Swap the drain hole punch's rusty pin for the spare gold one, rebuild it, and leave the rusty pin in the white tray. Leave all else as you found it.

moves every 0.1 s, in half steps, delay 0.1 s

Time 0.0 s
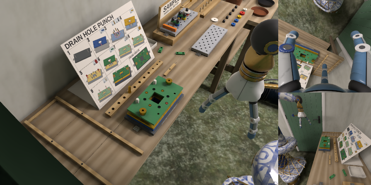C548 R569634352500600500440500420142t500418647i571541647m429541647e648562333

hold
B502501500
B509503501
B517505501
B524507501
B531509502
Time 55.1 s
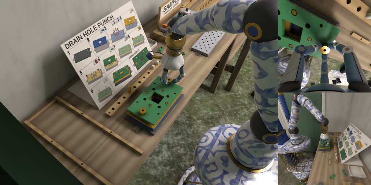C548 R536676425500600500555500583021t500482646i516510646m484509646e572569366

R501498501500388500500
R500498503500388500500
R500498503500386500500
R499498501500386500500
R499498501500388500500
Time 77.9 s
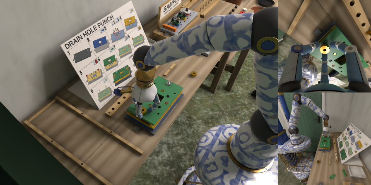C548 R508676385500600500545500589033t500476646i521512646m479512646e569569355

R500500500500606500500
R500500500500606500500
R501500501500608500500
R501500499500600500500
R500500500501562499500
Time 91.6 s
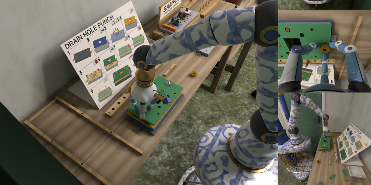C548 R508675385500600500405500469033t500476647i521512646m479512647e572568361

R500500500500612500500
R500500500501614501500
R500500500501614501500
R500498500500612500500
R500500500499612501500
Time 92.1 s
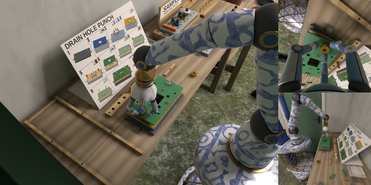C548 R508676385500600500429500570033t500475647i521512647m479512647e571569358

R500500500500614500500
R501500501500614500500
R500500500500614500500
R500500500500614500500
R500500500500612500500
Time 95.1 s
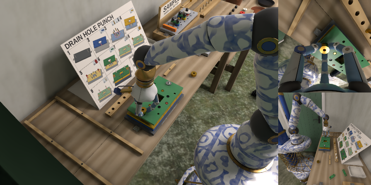C548 R508676385500600500529500596021t500482646i516510646m484509646e569569354

R500498500500388500500
R500498500500388500500
R500498500500388500500
R500498500500388500500
R500498500500388500500
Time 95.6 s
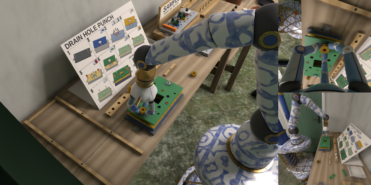C548 R508676385500600500429500571021t500482646i516510646m484509646e571568358

R500498500500388500500t500515492i482486488
R500498500501388499500
R500498500501388499500
R501498501500388500500
R501498501500388500500m519488489
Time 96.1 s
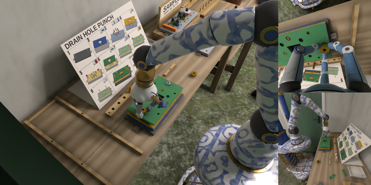C548 R508676385500600500404500471021t500482646i516509646m485509646e572568361

R501498501500388500500
R500498500500388500500
R500500500500388500500
R501500501501388499500
R501498501501388499500
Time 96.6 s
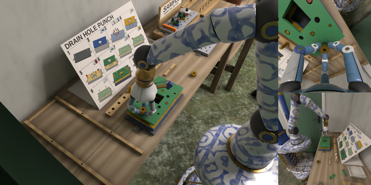C548 R508675385500600500480500402021t500482646i517508646m485510646e574568365

R501498501500396500500i480488488m517487489
R501492501500436500500
R501484501500478500500
R500476500
R500474500t500511495i487491493m512491494
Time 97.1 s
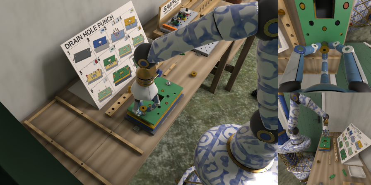C548 R508673385500600500541500409021t500481646i516509646m485509646e575568366

R500482500
hold
Rm512491493
hold
R500500503
R504496516500504500500
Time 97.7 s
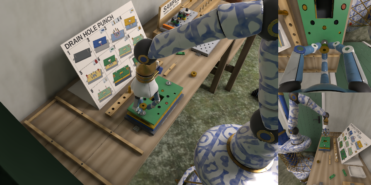C548 R508670385500600500540500408021t500481646i516509646m484509646e577567365

R506492534500508500500
R506492562500514500500
R508494583500520500500
R519496592500522500500e493508521
R532498593500522500500
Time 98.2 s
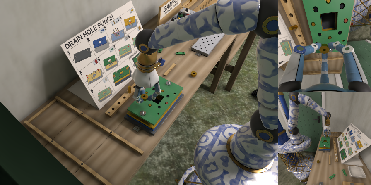C548 R510669398500600500530500405021t500481646i516509646m484509646e576568369

R546500587500524500500
R557500584503524500500
R566498579503522500500
R569498573500522500500t500513494m513490492
R571500573500522500500
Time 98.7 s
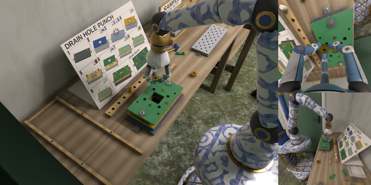C548 R523669422500600500509500400021t500481646i516509646m484509646e579569375

R571500573501522499500
R569498573501522499500t500512495m512491493
R570500574501524499500
R571504573501524499500
R569510570500524500500
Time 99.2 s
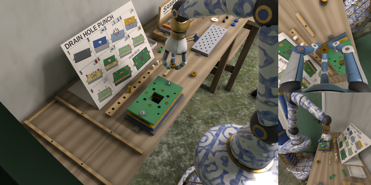C548 R543668442500600500487500401021t500481646i516509646m484509646e583570381

R556530560500524500500
R543552548501524499500i488491493
R529568531501522499500t500514493i486490492m514490492
R516572518503518500500t500516492i484489490m516489490
R507566510503514500500t500517491i482488489m518488489
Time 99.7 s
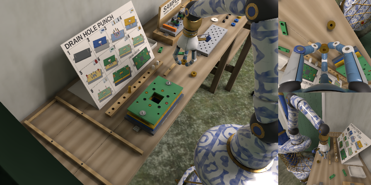C548 R557679457500600499465499406021t500481646i517508646m484508646e583576392

R503552506501510499500
R501536501500506500500
R500522500t500516492m517487489
R500510500
hold
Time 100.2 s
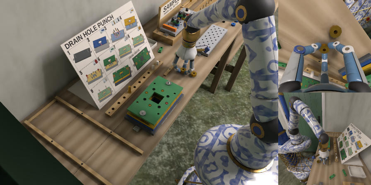C548 R558693459500600499457499410021t500481646i516508646m485509646e581581398

hold
Rt500512495i488491494m511490494
Rt500509496i491493495m508493495
Rt500503499i497498499m503497499
Rt500500499i500500499m500501500
Rt500499500i501501500m499501500
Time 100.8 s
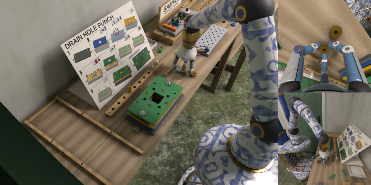C548 R558693459500600500457500410022t500480646i517509646m484509646e581581398

Rt500499499i501501499
Rt500498500i502501500m498501500
R500496500t500494500i505503500m494503500
R500480500t500488500i510506500m489506499
R499460496t500484500i513508500m486508500
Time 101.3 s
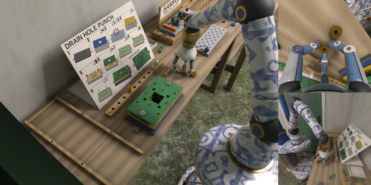C548 R558693459500600500457500410029t500477646i520511646m481511647e581580398

R491436489500504500500t500483500i515509500m485509500
R484418479500506500500t500489500
R477410463500508500500
R470414451500510500500i503502500m497502500
R460438433499510499500
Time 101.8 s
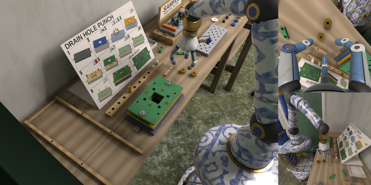C548 R555674454500600501453500411068t500457646i536520646m464520647e584573388

R451464416497508500500
R448482413499508501500
R451492416499508501500
R464496434497506500500
R477498458
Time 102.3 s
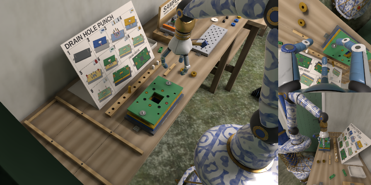C548 R542664432500600501446501416070t500457646i537521646m463521647e586567372

R487500479
hold
hold
hold
Rt500496501i503502501m496502501
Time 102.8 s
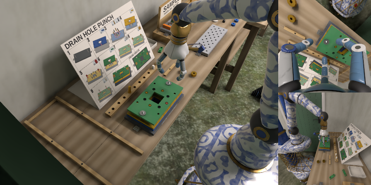C548 R539664427500600500445500416070t500457646i537521646m463521647e586566370

Rt500479501i518511501m482511501
Rt500456495i539523495m461523495
Rt500444484i551529484m450529484
Rt500455480i543525480m457525480
Rt500474484
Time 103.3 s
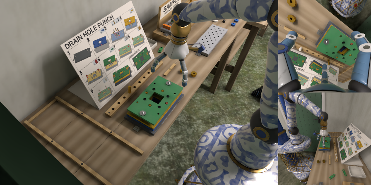C548 R539664427500600500445500416142t500408639i578545641m422545641e586566370

Rt500489492
hold
hold
hold
R491502489500502500500t500502501i498499502m502499502
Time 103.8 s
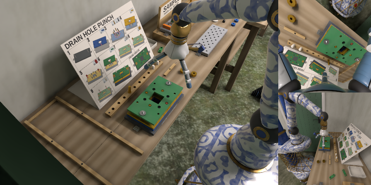C548 R539664427500600500445500416142t500391627i594554630m405555629e586566370

R480508475t500508506i492495505m508495505
R466514458501502499500t500512509i489493508m511493508
R456518445500504500500t500511509i489494508m511494508
R457522447500504500500t500512509i491495507m510494508
R467526459t500502501i497499502m503498502
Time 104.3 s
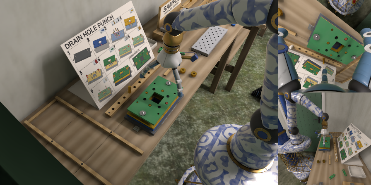C548 R531668416500600500443500418142t500402636i584548637m416549637e584566368

R481524476t500508504i490494506m510494506
R493520490499502501500t500503502i498499502m502499502
R499514499t500503502i495497503m505497503
R501510501t500508503i489493505m512493505
Rt500498499i501500500m499500500
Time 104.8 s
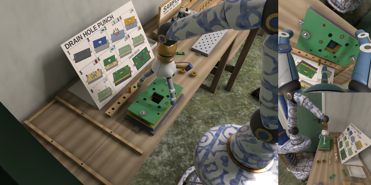C548 R527673412500600500442500419142t500409641i577544642m423544642e581567369

Rt500503502i494497503m506497503
R500500500t500496500i507504497m493504497
Rt500499500
hold
hold
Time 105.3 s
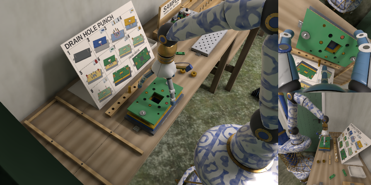C548 R527674412500600500442500419142t500410642i577544643m424544643e581567369

hold
R500510500
R501522501
R501532504
R501534504
R501528501
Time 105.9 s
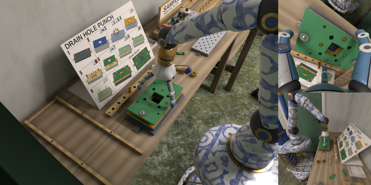C548 R528678412500600500442500419142t500409641i578545642m422545642e579568371

R500516500
R501508499
hold
hold
hold
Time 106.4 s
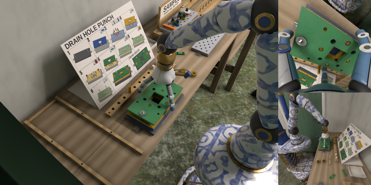C548 R528683412500600500442500419142t500409641i578545642m422545642e577569373

Rt500506504i495497503m503498502
hold
Rt500506503m503498502
Rt500504502i496498502m503499502
Rt500498499i497498502m503499502
Rm503499502
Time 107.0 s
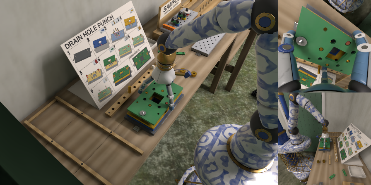C548 R528683413500600500442500419142t500415645i573542645m426543644e577569373

Ri497498501m503498502
Ri494497500m503498501
Ri495497500m503498501
Ri500500501m505497500
Rt500509504i493496503m507496503
Rt500519507i479489506m520489506
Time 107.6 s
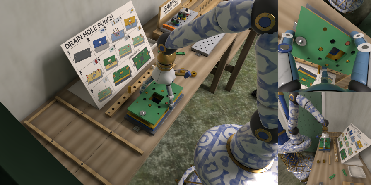C548 R528683412500600500442500419142t500412644i570540646m431540646e577569373

Rt500528507i465481504m532482506
Rt500529507i463480504m537480505
Ri463481503
R497500497500498500500i462485503m537485504
Rt500524505
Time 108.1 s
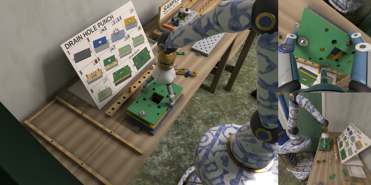C548 R528682413500600500442500419137t500420647i567534647m433534648e578569373

Ri462486503m537487504
R496502496499500501500m538488504
Ri461487503
hold
Rt500523505m537489504
hold
Rt500522505i460488503
hold
Rm538490503
hold
Rt500521504i459489502
R497498497
R501496501
R501490504t500519504m539491503
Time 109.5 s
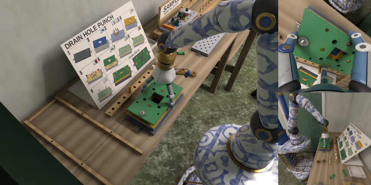C548 R528682413500600500442500419137t500421647i567535647m433535648e578569373

R500482503
R501474501
R501468501
R500462500t499516504i458488503m540490504
R500464500
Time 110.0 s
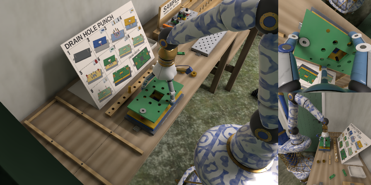C548 R529678414500600501442500418137t500423648i566536647m433537648e580568371

R500474500t499514503i457488502
R500488500
R500494500
hold
Rt499512503i456488502m541490504
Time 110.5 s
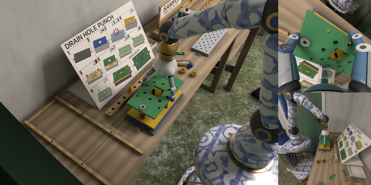C548 R529673414500600500442501418137t500425648i566538647m433538647e582567369

R496496493
R486494480t499511503
R469492461
R449492444499500499500t499510503i455488502m542490504
R434494433t499510503
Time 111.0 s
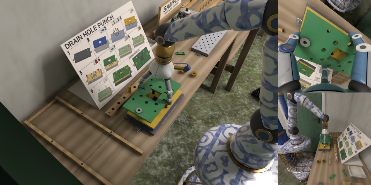C548 R524672408501600501442501418137t500424648i566538647m433539647e581567368

R429498430499500501500t499509502e466508486
R427496429t499509502
R426496427t499509502m543491504
R427496429t499508502m543491503
R429496430t499508502m544491503
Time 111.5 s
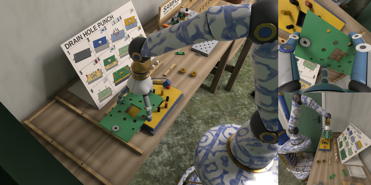C548 R503672388502600501442502419137t500424648i566538647m433539647e571569365

R426498430t499508502
R422500434t499508502
R417502444t499508502
R411508460t499508502
R405514480t499508502
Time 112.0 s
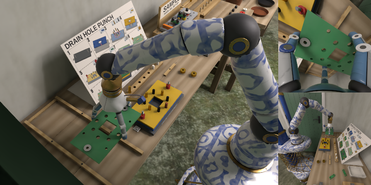C548 R481673371502600501442502419137t500424648i566538647m433539647e557577362

R404520498t499507502
R415532509t499507502
R436548513t499507502i454488502
R462552510t499507502
R486548506t498507502
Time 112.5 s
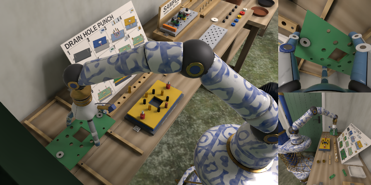C548 R459683371502600500442502419137t500424648i566538647m433539647e537595364

R497538503t498508502m545491503
R500526503t498508502
R501514501t498508502
Rt498508502
Rt499508502i454487502
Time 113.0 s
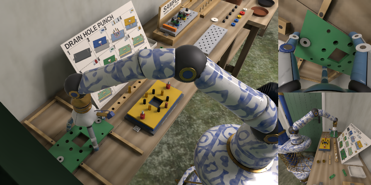C548 R458691371501600500442501419137t500424648i566538647m433539647e533600364

Rt499508502m545490503
Rt499508502
R500502500500500500500t499504501i478491504m521492505
Rt500499500i500500501m500500501
Ri501501500m499501500
R501500501t500499500m499501500
Rt500498501i500501501m500501500
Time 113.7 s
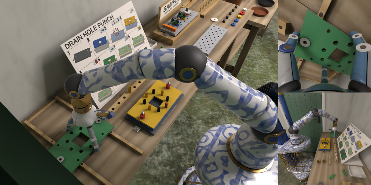C548 R458692371501600500442501419142t500423648i569538647m430540647e533600365

Rt500497500i501501501m499501500
R500490500t500491496i508505496m493505495
R500472500t500490494i510507494m490506493
R504450501t500491494i507505494m492505494
R511428506i503503497m497502498
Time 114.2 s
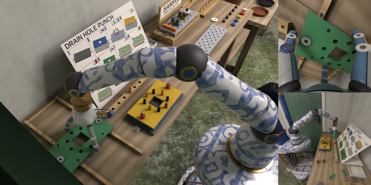C548 R458689372501600500442501419142t500415645i575543645m425544644e534599364

R523416514
R543418525
R563440536
R580470547
R590490554
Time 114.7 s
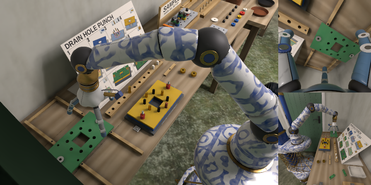C548 R468669377500600500442500419142t500410642i578545642m421546642e546586366

R592498557
R595500557
R595500557
R594500556
R592502557500500500500
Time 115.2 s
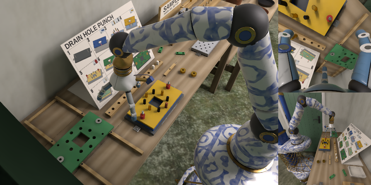C548 R493668392500600500442500419142t500410642i578545642m422546642e564573369

R592500557
R591500556
R587504551500500497500
R580508547
R560512536
